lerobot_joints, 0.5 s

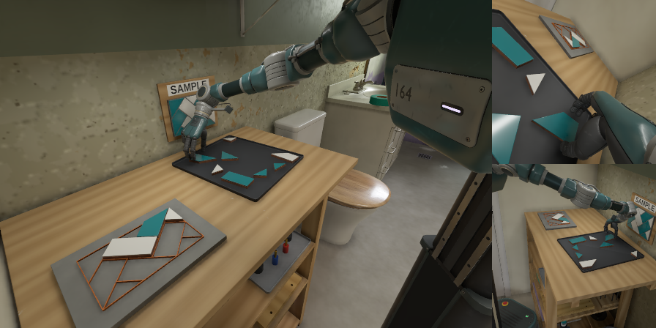R joints 45 59 -52 36 118 -74 -109, 506 -520 36, 9 -3 -100, 40 92 0, 55, tips 15 11 125, 24 81 125, 6 82 125, -10 40 66, -22 39 59. Torso joints 811. Base. Camera 294 263 424, 3 -87 -49, -100 -2 -1
{"j1.pos": 45.4, "j2.pos": 59.0, "j3.pos": -51.9, "j4.pos": 36.0, "j5.pos": 117.9, "j6.pos": -74.5, "j7.pos": -108.9, "grip.pos": 57, "thumb_x.pos": 14.8, "thumb_y.pos": 11.5, "thumb_z.pos": 124.8, "index_x.pos": 24.0, "index_y.pos": 81.4, "index_z.pos": 125.3, "middle_x.pos": 6.2, "middle_y.pos": 81.8, "middle_z.pos": 125.4, "ring_x.pos": -10.0, "ring_y.pos": 40.3, "ring_z.pos": 65.6, "little_x.pos": -21.6, "little_y.pos": 39.4, "little_z.pos": 59.3, "t1.pos": 811.4, "forward.pos": 0.0, "left.pos": 0.0, "turn_left.pos": 0.0}

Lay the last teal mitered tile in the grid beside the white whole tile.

{"j1.pos": 45.8, "j2.pos": 56.5, "j3.pos": -51.7, "j4.pos": 31.6, "j5.pos": 117.3, "j6.pos": -75.1, "j7.pos": -111.5, "grip.pos": 58, "thumb_x.pos": 14.8, "thumb_y.pos": 11.6, "thumb_z.pos": 124.8, "index_x.pos": 24.0, "index_y.pos": 81.0, "index_z.pos": 125.3, "middle_x.pos": 6.2, "middle_y.pos": 81.4, "middle_z.pos": 125.4, "ring_x.pos": -10.0, "ring_y.pos": 40.3, "ring_z.pos": 65.7, "little_x.pos": -21.4, "little_y.pos": 39.4, "little_z.pos": 59.3, "t1.pos": 811.4, "forward.pos": -0.1, "left.pos": 0.0, "turn_left.pos": 0.0}
